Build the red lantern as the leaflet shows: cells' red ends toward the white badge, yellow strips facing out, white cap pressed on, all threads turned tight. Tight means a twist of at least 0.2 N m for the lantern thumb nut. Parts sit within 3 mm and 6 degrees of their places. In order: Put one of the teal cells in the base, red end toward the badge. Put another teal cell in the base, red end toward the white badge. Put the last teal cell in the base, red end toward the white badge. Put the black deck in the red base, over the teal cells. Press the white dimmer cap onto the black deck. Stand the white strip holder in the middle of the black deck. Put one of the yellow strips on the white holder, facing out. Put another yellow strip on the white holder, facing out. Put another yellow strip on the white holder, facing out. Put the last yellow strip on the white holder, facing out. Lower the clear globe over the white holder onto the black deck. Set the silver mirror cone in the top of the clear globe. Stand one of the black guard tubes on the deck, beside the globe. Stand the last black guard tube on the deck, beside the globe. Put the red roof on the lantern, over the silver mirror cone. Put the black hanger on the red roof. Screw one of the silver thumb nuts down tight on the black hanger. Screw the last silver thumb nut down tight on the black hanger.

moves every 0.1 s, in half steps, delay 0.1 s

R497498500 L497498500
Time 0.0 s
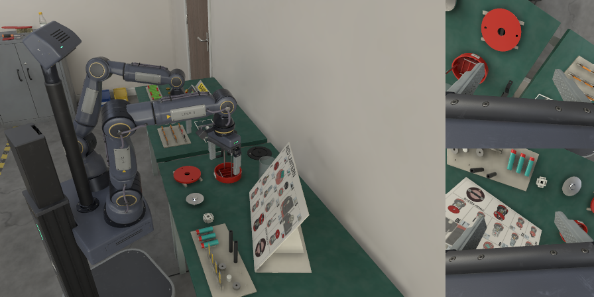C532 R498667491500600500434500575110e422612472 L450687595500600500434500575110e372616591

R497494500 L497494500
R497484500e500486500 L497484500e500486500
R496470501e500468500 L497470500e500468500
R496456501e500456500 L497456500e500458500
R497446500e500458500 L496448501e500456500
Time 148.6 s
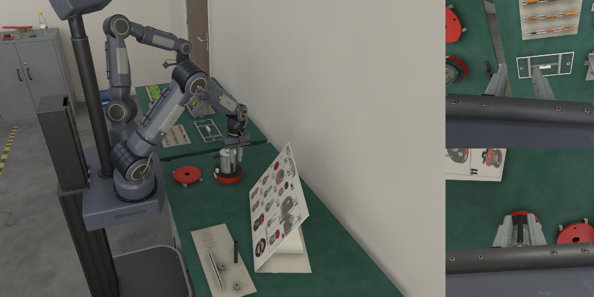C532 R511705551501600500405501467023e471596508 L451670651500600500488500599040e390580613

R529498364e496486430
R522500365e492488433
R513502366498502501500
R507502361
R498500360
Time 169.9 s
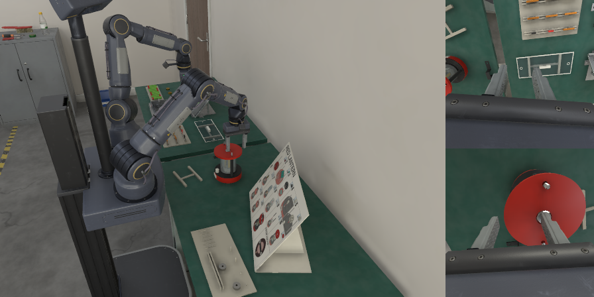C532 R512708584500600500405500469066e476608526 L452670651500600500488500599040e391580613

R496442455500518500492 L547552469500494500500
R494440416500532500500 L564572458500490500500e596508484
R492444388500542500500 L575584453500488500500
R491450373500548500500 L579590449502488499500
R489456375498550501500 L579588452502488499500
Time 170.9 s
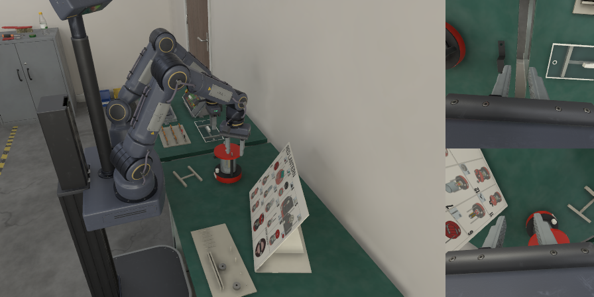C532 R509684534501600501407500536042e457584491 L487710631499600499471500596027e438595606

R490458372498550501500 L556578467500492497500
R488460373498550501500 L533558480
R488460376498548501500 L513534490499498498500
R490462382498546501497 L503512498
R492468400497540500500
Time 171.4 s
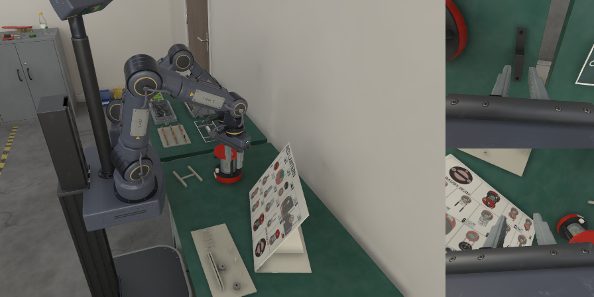C532 R506673498500600501436499577042e439580470 L499728624499600500465500594027e454609603

R495476431497528500500
R496486462500516500500
R498494484500506500500
hold
hold
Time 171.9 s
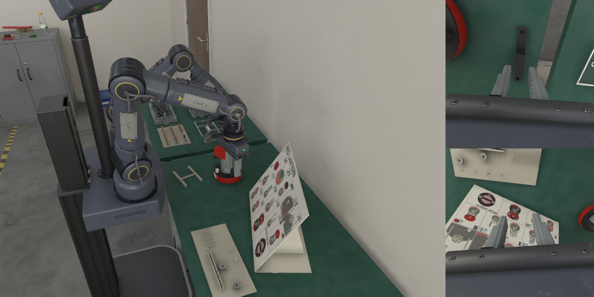C532 R506669484500600501451500587039e435580466 L499728624500600500465500594027e454609603

hold
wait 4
R497500502
hold
R497498502
hold
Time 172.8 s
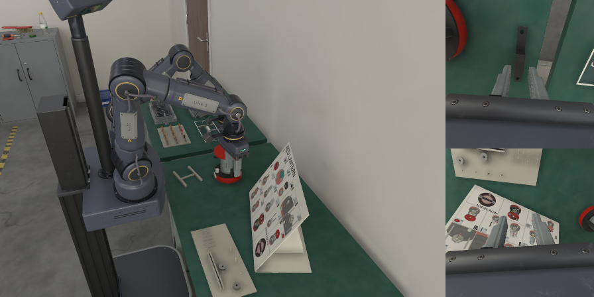C532 R506669485500600500451500587039e435580466 L499728624500600500465500594027e454609603

hold
L499522498
L499544498502500499500
L497546500
L497530500
L497516500
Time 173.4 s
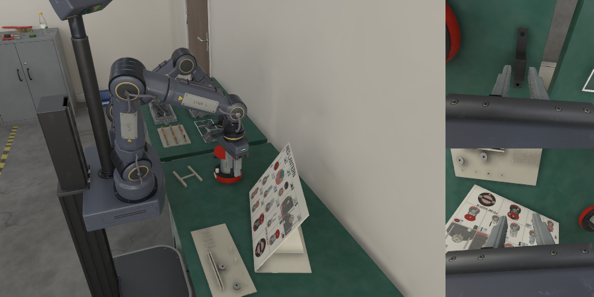C532 R506669485500600500451500587039e435580466 L499735624500600500465500594027e457613604

hold
hold
L498498501500500500494
hold
L497498500500500500494
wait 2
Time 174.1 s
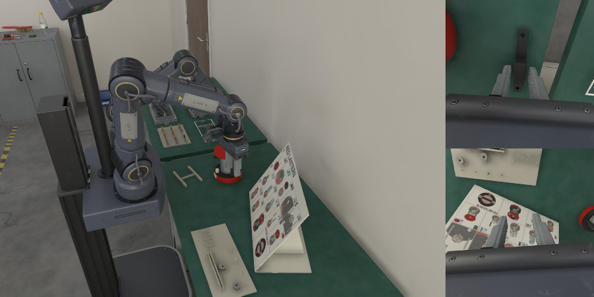C532 R506669485500600500451500587039e435580466 L499737624500600500465500594027e458615604

L500498500500500500494
hold
L498500501500500500494
hold
L497498500500500500494
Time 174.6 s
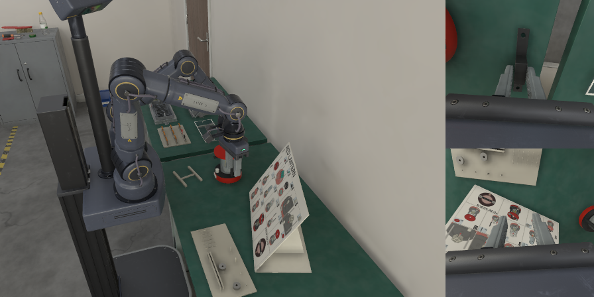C532 R506669485500600500451500587039e435580466 L499737624500600500465500594018e458615604

hold
hold
L498500501499500498494
hold
L497498500500500500500
hold
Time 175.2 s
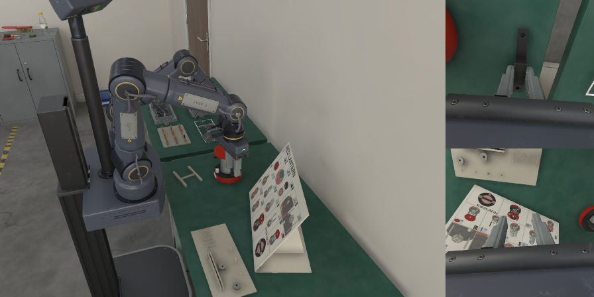C532 R506669485500600500451500587039e435580466 L499737624500600500465500594017e457615605

hold
L506472498500508500500
L517444492500520500500e485472487
L538424481500542500500e483470485
L556418472500564500500e487480490
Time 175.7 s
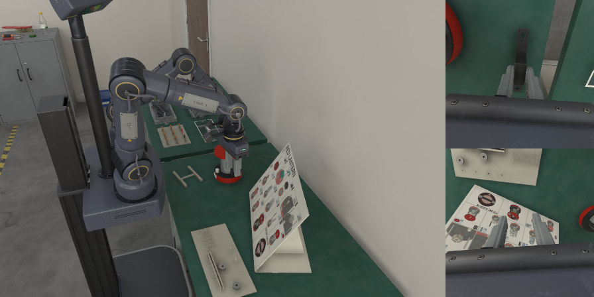C532 R506669485500600500451500587039e435580466 L501732623500600500472500596017e456612603

L564420466500576500500
L559428462500576500500
L546428455500578500500
L529430450500576500500
L512430440499576498500
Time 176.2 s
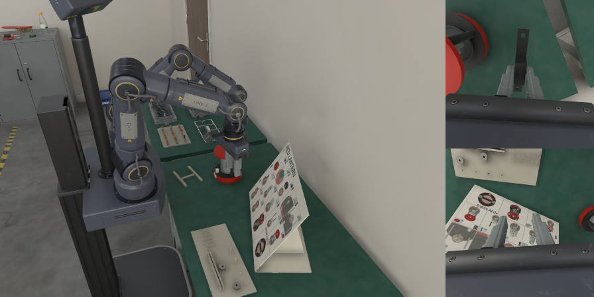C532 R506669485500600500451500587039e435580466 L516711614500600500537500593017e453607601

L499432433499576498500
L488434429500576500500
L481444429500572500500
L484470447500556500500
L489496466500536500500
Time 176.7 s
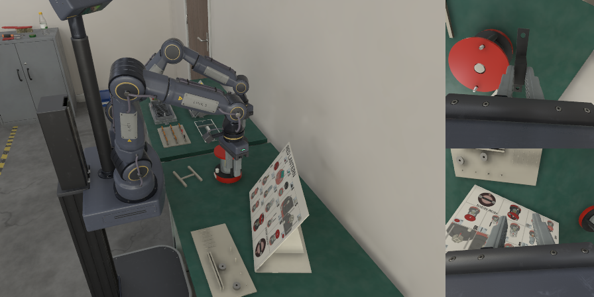C532 R505669485500600500451500587039e435580466 L516694596500600500588500547017e446600599

L493506485500518500500
hold
hold
hold
L477498483
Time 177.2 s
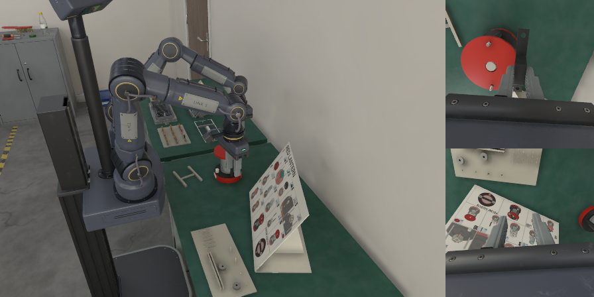C532 R506669485500600500451500587039e435580466 L515694591500600500595500532017e445599599

L455498464
L446496456498498501500
L448496459500498503500
L462500471
L478504484
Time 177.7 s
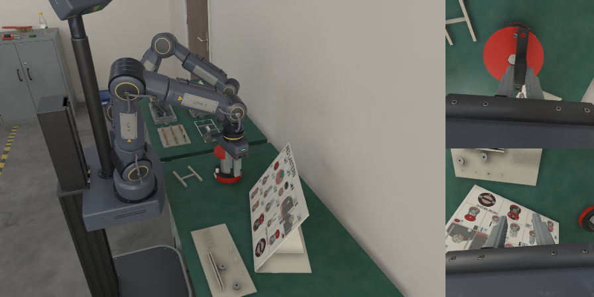C532 R505669485500600500451500587039e435580466 L504694582500600500595500532017e440594596

L488510494e501498492
L494510499e504502492
L497510500
L498510501
L498510501
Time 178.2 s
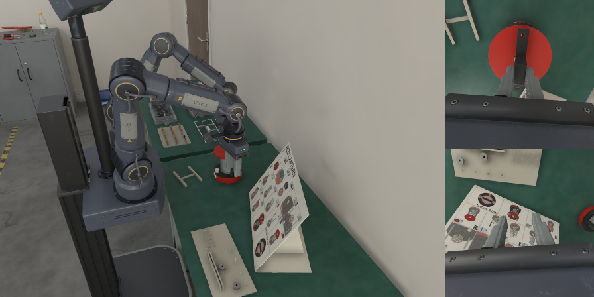C532 R506669485500600500451500587039e435580466 L503697581499600500595501532017e440593594

L497508502
L497504502
hold
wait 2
L497506500
L499514498
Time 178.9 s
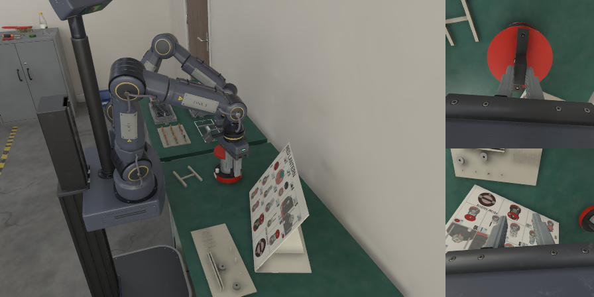C532 R506669485500600500451500587039e435580466 L503698581499600500595501532017e440594594

L497518500
L498516501
hold
hold
L497498500
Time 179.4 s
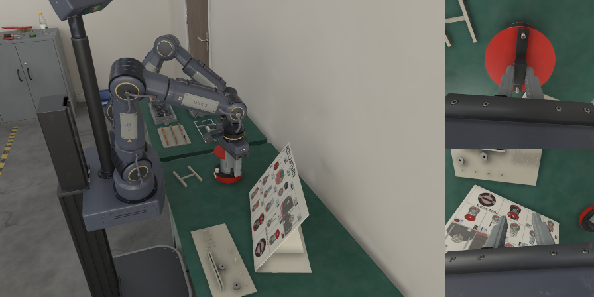C532 R506669485500600500451500587039e435580466 L503702581499600500595501532017e442595594

hold
L498498501500500500510
hold
hold
hold
hold
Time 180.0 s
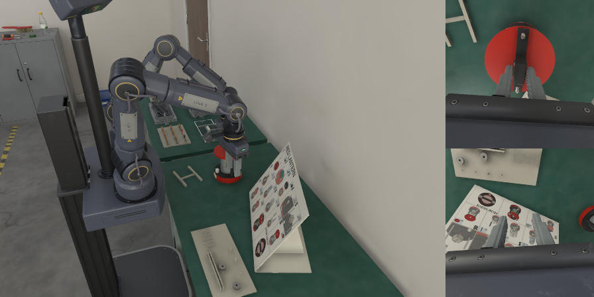C532 R506669485500600500451500587039e435580466 L503702581499600500595501532027e442595594

hold
R496502498500500500492 L496496501
R493520485500502500500 L496472501499502498500
R490544470500506500500 L494448499502506496494
R485570454500508500500 L488442494512522483500
R481588442499510498500 L477452487524542472494
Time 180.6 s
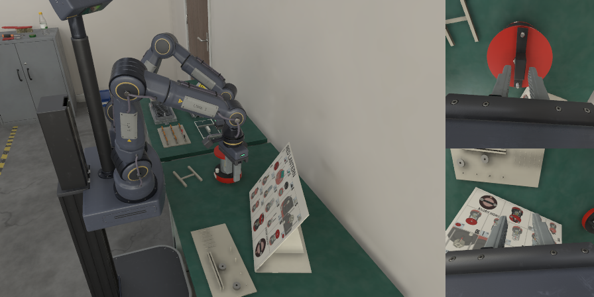C532 R505674481500600500453500588039e436580467 L502696581501600500595499531027e439593595

R479600433499510498500 L472470484533552467500
R479598433500510500500e557510519 L472488484537552469493
R480600432500512500500 L472500484541552471500
R482598433499512498500 L472506484544550471500
R479600433499510498500 L472506484548548473500
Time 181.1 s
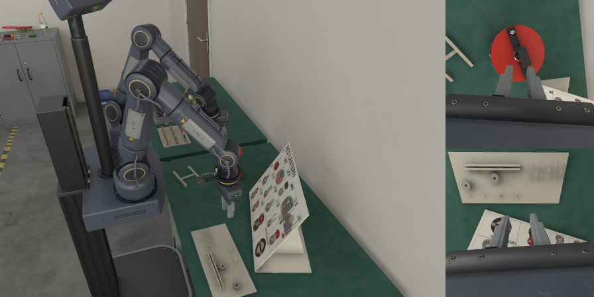C532 R500700464500600500461500592031e448583470 L496690577532592522594471482021e423583584

R479600433499510498500 L469508483553546477500e452508365
R482598441500510500500 L469508483557544479500e449526348
R485588451500508500500 L469504483558540481500
R490568467 L469502483562536482500
R493544485499502498500 L471502485561530484500e472556395
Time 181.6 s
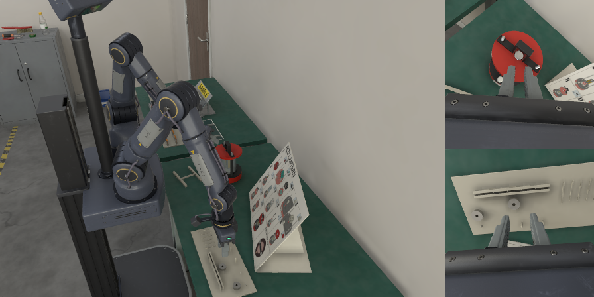C532 R496727448499600500470499595031e468596463 L489692572562567542570476433014e411587550

R498520497 L476502485549522488500e490544432
L483502491532514493500e502530460
L490500497518506497500e504516482
L496500501
hold
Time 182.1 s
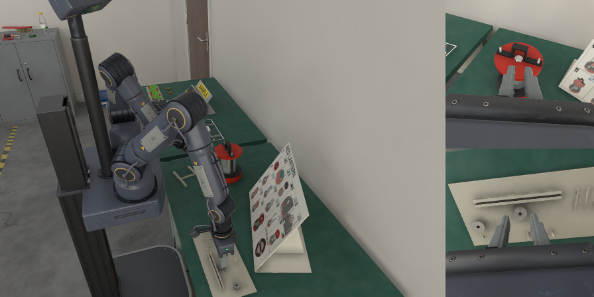C532 R495733445500600500471500596031e472601460 L484693568575542550555500417014e407597533

hold
R498520501500506500500
R500540503500510500500
R500542503500508500500
R498528501
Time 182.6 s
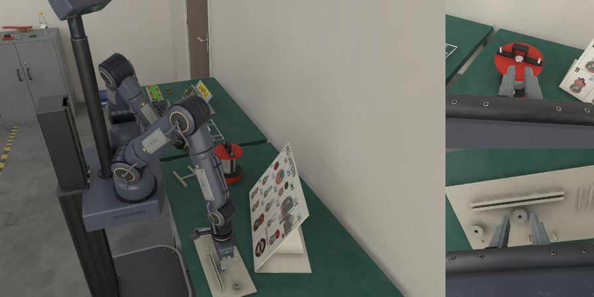C532 R496737446500600500474500597031e475604459 L484693568575542550556500417014e407597533

hold
R498502501
hold
R498498501500500500492
hold
hold
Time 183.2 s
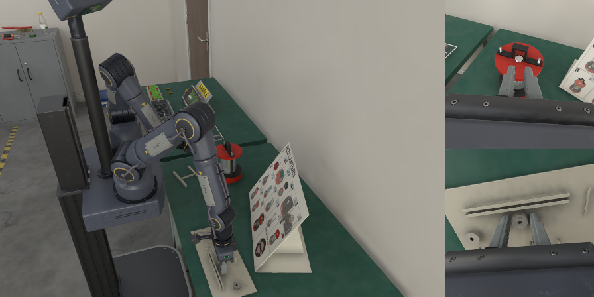C532 R496741446500600500476500597031e478607458 L484693568575542550556500417014e407597533

hold
R498498501500500500492
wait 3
R498498501500500500492
hold
hold
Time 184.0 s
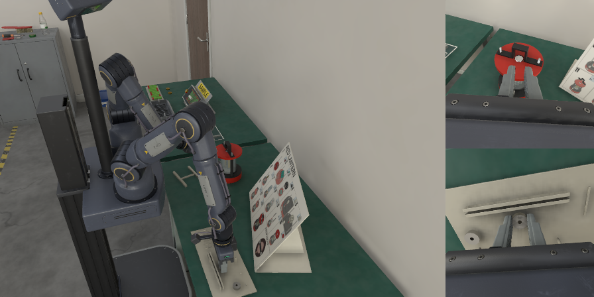C532 R496741446500600500476500597023e478607458 L484693568575542550556500417014e407597533

R499472506499496498500
R505442516499490498500
R519426548500470500500
R533428578500448500500
R544438597500434500500
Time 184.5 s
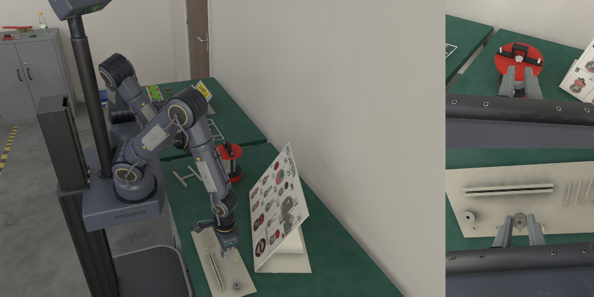C532 R500728455500600500455500589023e471597467 L484693568575542550556500417014e407597533

R548452605500428500500
R551460609500424500500
R552464614500422500500
R551468615500424500500
R549468616500424500500
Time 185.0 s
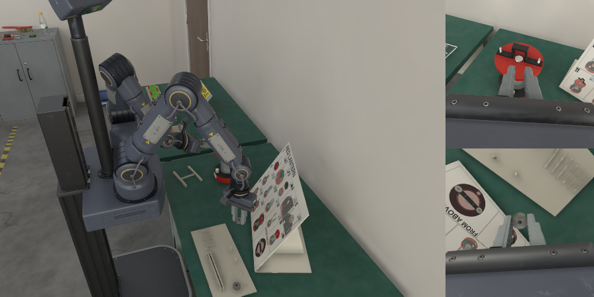C532 R512718481500600500411500546023e470593476 L484693568575542550556500417014e407597533

R541468612500424500500
R534468613500424500500
R524470613502424499500
R515468615502424499500
R505468615500424500500
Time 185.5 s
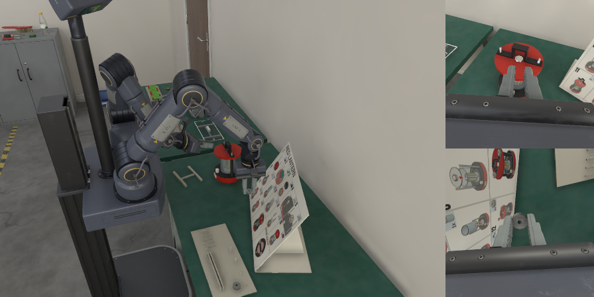C532 R522710512500600500403500475023e473595485 L484693568575542550556500417014e407597533

R497468614500424500500e509506541
R488468615500422500500
R478468615500424500500
R469470614500426500500
R462470615502424499500
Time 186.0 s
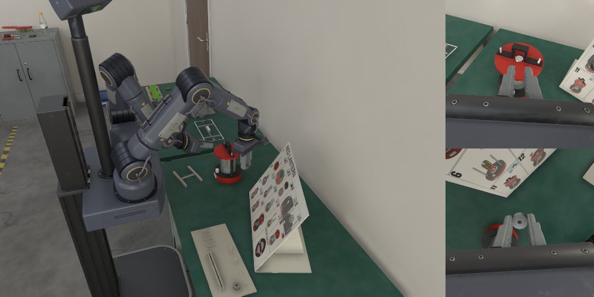C532 R519702542500600499442499418023e476597495 L484693568575542550556500417014e407597533

R455468618502422499500
R452468615500424500500
R449470617500422500500
R452474615500424500500
R453478612500426500500
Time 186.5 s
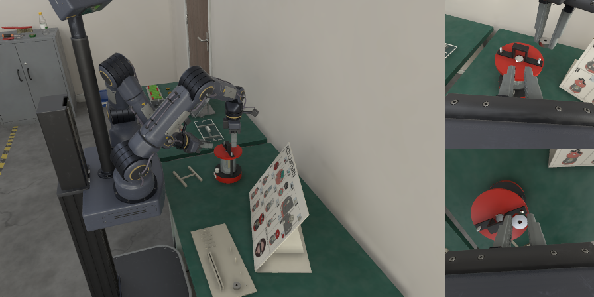C532 R507694573501600499511499401023e477600508 L484693568575542550556500417014e407597533

R457486601501434502500
R467500576501450502500
R480510543500470500500
R491508517502488499500
R495502506502496499500
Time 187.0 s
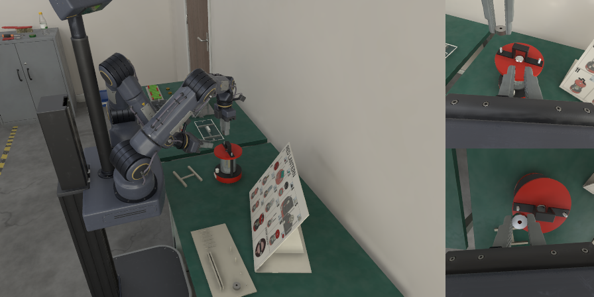C532 R499693593500600499554499416023e478607522 L484693569575542550556500417014e407597533

hold
hold
R499516498
R498534497
R496538498
